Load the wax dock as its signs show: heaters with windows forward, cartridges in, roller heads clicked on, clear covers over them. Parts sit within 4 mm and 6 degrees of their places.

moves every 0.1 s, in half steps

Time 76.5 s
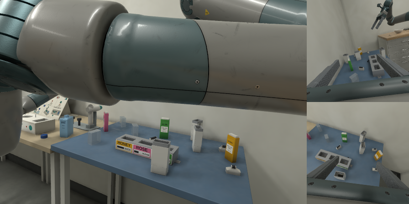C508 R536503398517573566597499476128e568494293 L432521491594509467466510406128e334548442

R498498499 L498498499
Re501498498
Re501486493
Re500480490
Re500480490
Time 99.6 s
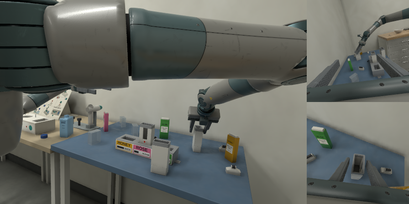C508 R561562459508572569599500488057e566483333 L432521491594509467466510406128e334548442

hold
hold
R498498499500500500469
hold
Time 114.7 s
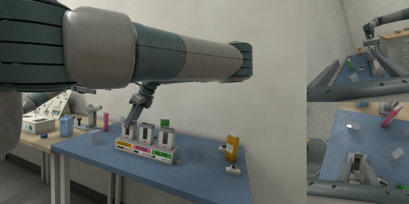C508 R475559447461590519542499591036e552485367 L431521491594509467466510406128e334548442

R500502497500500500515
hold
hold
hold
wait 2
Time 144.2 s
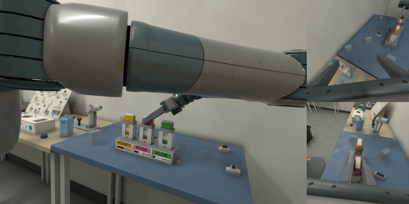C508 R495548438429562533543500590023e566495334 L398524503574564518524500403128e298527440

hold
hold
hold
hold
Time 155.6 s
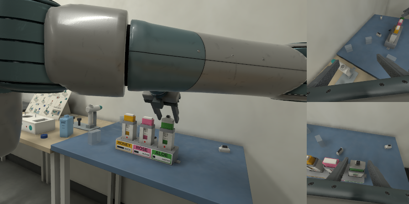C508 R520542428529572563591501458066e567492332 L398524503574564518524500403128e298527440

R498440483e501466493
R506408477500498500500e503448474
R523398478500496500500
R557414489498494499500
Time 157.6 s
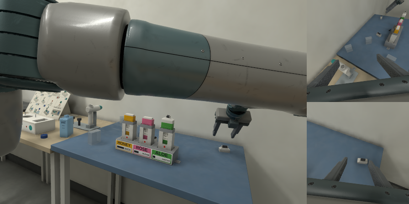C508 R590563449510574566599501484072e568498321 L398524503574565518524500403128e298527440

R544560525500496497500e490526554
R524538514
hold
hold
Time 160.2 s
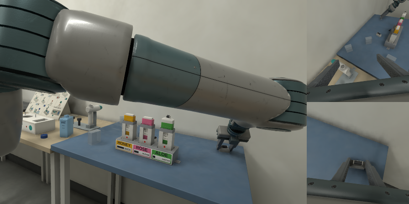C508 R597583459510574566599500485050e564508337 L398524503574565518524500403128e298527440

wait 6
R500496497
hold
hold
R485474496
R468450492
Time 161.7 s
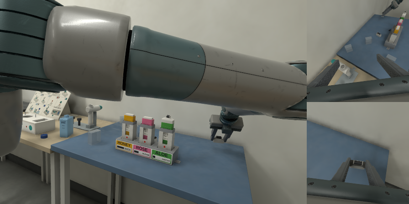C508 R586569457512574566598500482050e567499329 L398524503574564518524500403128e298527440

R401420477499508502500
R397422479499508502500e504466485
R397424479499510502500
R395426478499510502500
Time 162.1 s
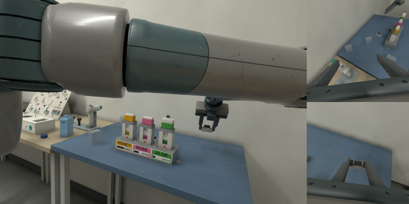C508 R568555453516574565597500477050e568493325 L398524503574564518524500403128e298527440

R393428476500510500500
R391430477500510500500
R391432477500510500500
R388438477499510502500e492472542
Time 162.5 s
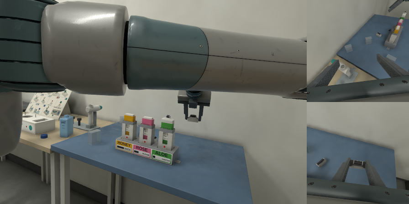C508 R549543449520574564596499470050e568490327 L398524503574564518524500403128e298527440

R388440477499510502500e491468547
R386444476499510502500
R385448474500510500500
R382450475500510500500
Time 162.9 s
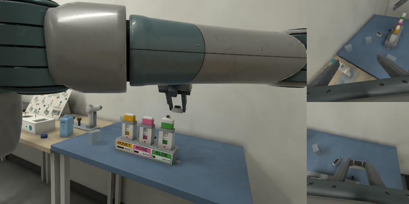C508 R532534446523574563594500465050e566485336 L398524503574564518524500403128e298527440

R380460473500508500500
R380472473499508502500e463466594
R388498474499506502500
R401520477499506502500
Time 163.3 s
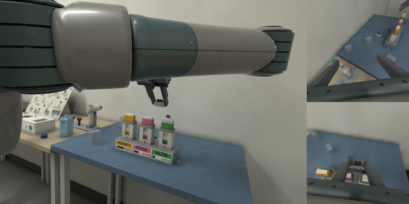C508 R511527441527574562592500460050e560479351 L398524503574565518524500403128e298527440

R430544482500504500500
R459552490500504500500
R484540495
hold
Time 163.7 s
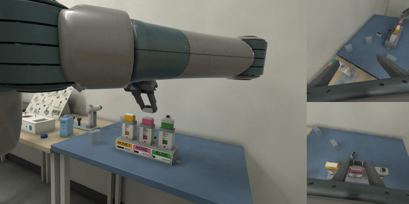C508 R499535439529574561590500457050e556483361 L398524503574564518524499403128e298527440

hold
hold
hold
hold
hold
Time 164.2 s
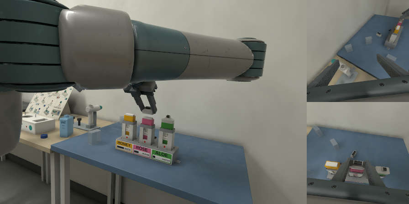C508 R499536439529574561590500457050e556484361 L398524503574564518524500403128e298527440

hold
R502500497
hold
R501500498
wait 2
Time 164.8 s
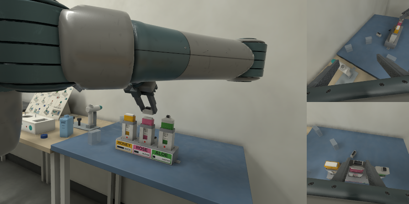C508 R499536439529574561590500457050e556484361 L398524503574564518524500403128e298527440

R500506497
R501514496
R501520496
R501522496
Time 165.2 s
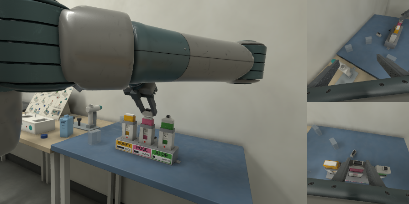C508 R499539439529574561590500457050e556485361 L398524503574564518524500403128e298527440

R501530496497500500500e498512503
R500538497496500502500
R498540496493500502500
R499548494492500504500
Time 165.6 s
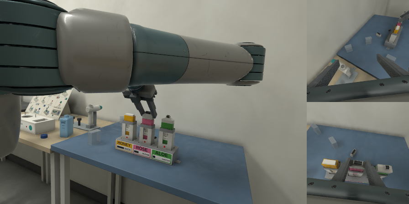C508 R499542438529574560590500457050e556487361 L397523502574564518524500403128e298528440

R499546494
R499538494
R500522497495500503500
R500506497497500500500
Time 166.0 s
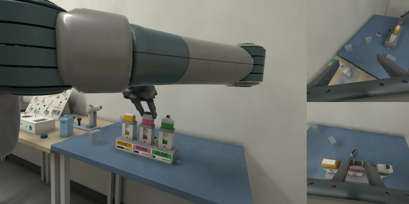C508 R499542438529574561590500457050e556488361 L398524503574564518524500403128e299528440

R500502497
hold
hold
R500502497500500500500
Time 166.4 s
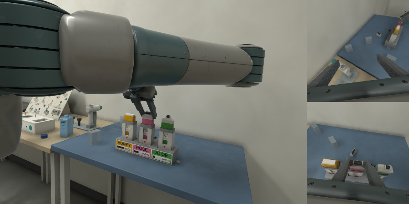C508 R499542439529574560590500457050e556488361 L398524503574564518524499403128e298528440

hold
hold
R500502497499500502516
hold
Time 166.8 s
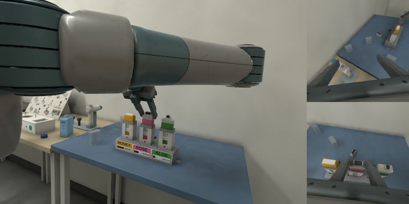C508 R499542438529574560590500457055e556488361 L398524503574564518524500403128e298528440

hold
hold
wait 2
R498470493500500500506
R496440492500498500500
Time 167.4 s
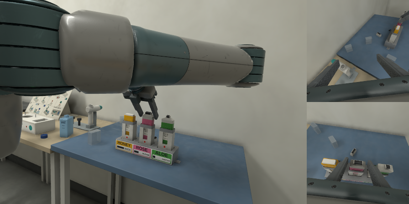C508 R499542438529575560590500457068e556487361 L398524503574564518524500403128e298528440

R498406499496490502500
R503394512490478502500e512436466
R516400541486464504500e515444456
R526420567483454505500e509460466
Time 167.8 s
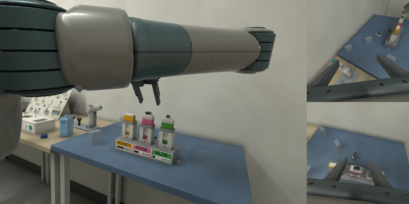C508 R499525441521578559595499467072e557477356 L398524503574564518524500403128e298527440

R534468589481446505500
R536514596478442505500
R532562587476440501500
R524590576476438498500
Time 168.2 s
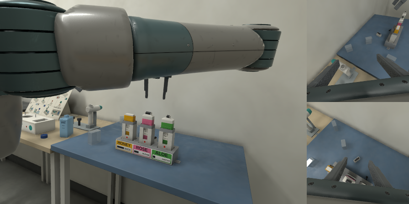C508 R504522455502585552600500496072e557478356 L398524503574564518524500403128e298528440

R513612557477436494500
R508624542478436493500
R503630528479438491500
R501630521479442491500
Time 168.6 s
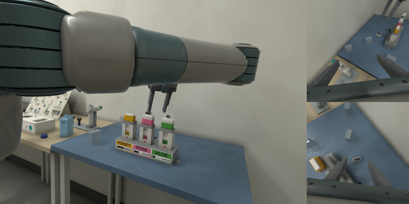C508 R507545466486593534592500539072e553487365 L398524503574565518524500403128e298528440

R500626516483448489500e462554557
R497618510486454489500e461548556
R496600505490466490500e469544539
R496580502493476492500e475538528
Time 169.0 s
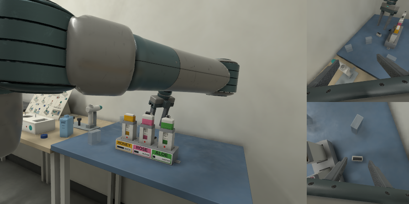C508 R507564468483596521578500562072e547496374 L398524503574564518524500403128e298528440

R498546499e484522520
R500520497
R501504498
R501498498500500500500
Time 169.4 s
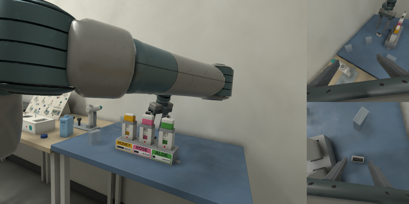C508 R507572469484597518573500568072e546499376 L398524503574564518524500403128e298528440

hold
hold
R497522500
R493546502502500501500
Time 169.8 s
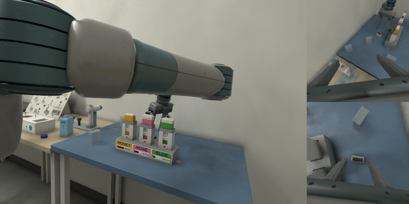C508 R507573469484597518573500568072e545499376 L398524503574564518524500403128e298528440

R492560504
R492554507
R495536503
R496522502
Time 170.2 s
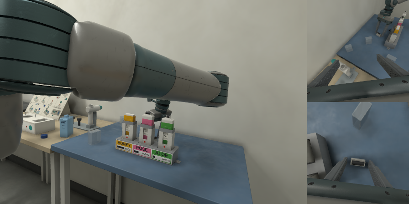C508 R505583470483597518573500568072e544505378 L398524503574564518524500403128e298528440

hold
hold
hold
R501498498500500500466
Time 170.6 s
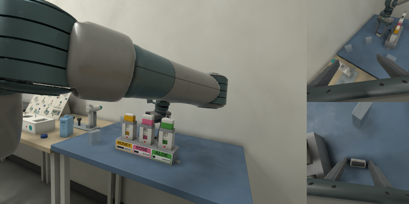C508 R505584470484597518573500568072e543505378 L398524503574564518524500403128e298528440

hold
hold
hold
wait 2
R500466497500504500500
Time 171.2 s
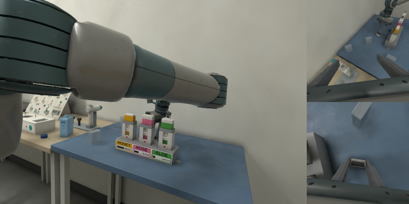C508 R505584470484597518573500568050e543505378 L398524503574564518524500403128e298528440

R500432497500508500500
R501400498500516500500
R501392496500522500500
R500384497500528500500
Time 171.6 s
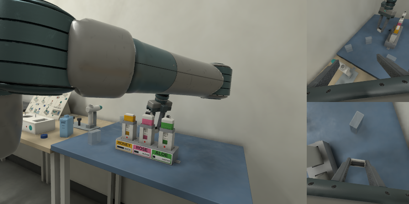C508 R505568470486597520580500560050e545498377 L398524503574564518524500403128e298528440

R498378496500534500500
R498372496499538502500e498428499
R497372495499542502500
R495372493500544500500
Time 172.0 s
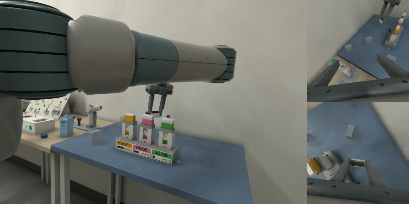C508 R505549470489597522591500543050e545486376 L398524503574564518524499403128e298528440

R490374490500546500500
R486374486500546500500
R481378479500546500500
R467388471500546500500
